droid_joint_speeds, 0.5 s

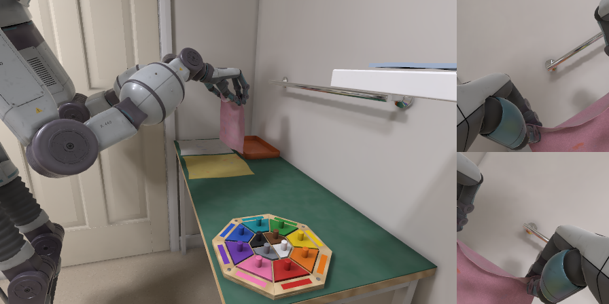R joints 33 12 -31 105 -10 -55 32, 775 0 1012, 55 8 -83, 82 12 56, 0, tips 18 51 153, 27 65 155, 6 63 155. L joints 26 16 -11 107 3 -51 17, 784 193 1010, 56 -4 -83, -83 3 -56, 0, tips 21 -51 154, 30 -65 156, 6 -62 154. Torso joints 559. Base. Camera 355 -900 1128, 37 87 -31, 92 -38 3

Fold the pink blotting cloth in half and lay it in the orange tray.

[0.37, -0.01, -0.28, -0.31, 0.17, -0.15, 0.18, 1.00, 0.000, 0.000, 0.000, 0.000, 0.000, 0.000, 0.000, 0.000, 0.000, 0.24, 0.10, 0.02, -0.27, 0.21, -0.13, -0.07, 1.00, 0.000, 0.000, 0.000, 0.000, 0.000, 0.000, 0.000, 0.000, 0.000, 0.000, 0.000, 0.000, 0.000]
